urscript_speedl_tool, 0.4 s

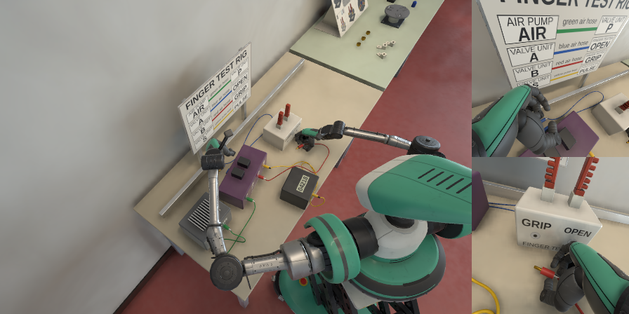R 267 1189 800, -31 92 -22, -58 0 81, 11, tips 17 28 106, 17 66 108, 6 44 74, -10 41 66, -21 39 59. L -71 936 629, 52 77 36, 68 -12 -72, 12, tips 18 -28 106, 17 -66 108, 7 -44 74, -10 -40 66, -21 -39 60. Base. Camera 1185, -4 85 53, 100 5 0

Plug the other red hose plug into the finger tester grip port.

speedl(in_tool([0.000, 0.000, 0.000, 0.00, 0.00, 0.00]), a=5) # right
rq_move(244) # right
set_thumb([0.002, 0.013, 0.000]) # right
set_index([0.003, -0.012, 0.000]) # right
set_middle([0.000, 0.000, 0.000]) # right
set_ring([0.000, 0.000, 0.000]) # right
set_little([0.000, 0.000, 0.000]) # right
speedl(in_tool([0.000, 0.000, 0.000, 0.00, 0.00, 0.00]), a=5) # left
rq_move(224) # left
set_thumb([0.000, 0.000, 0.000]) # left
set_index([0.000, 0.000, 0.000]) # left
set_middle([0.000, 0.000, 0.000]) # left
set_ring([0.000, 0.000, 0.000]) # left
set_little([0.000, 0.000, 0.000]) # left
set_base([0.000, 0.000, 0.000])
